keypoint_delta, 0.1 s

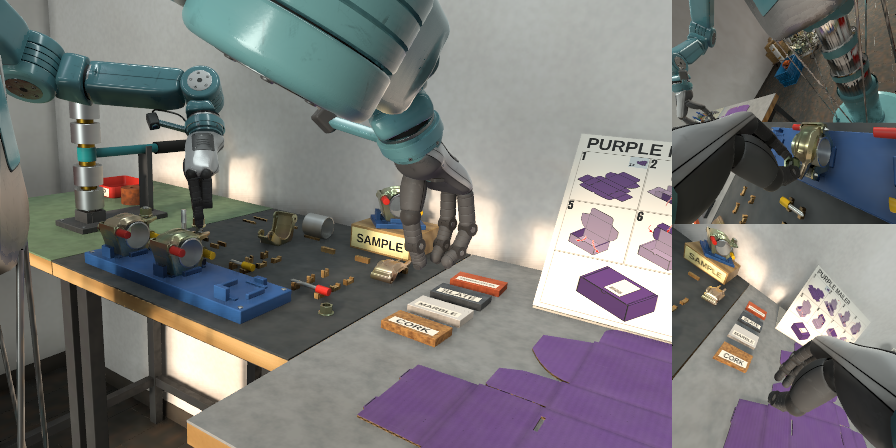R 117 189 605, 0 100 0, 82 0 58, 17, tips 15 31 124, 21 62 126, 4 63 125. L -209 234 888, 1 100 0, -28 0 96, 4, tips 16 -32 124, 16 -59 125, 6 -45 62. Base. Camera 335, 1 25 97, 100 -6 0

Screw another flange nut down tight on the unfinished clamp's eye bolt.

R500500500496500497504500502t500500500i500500500m500501500 L500500499509500495487500503t501485495i503514495m500500501 B500500500
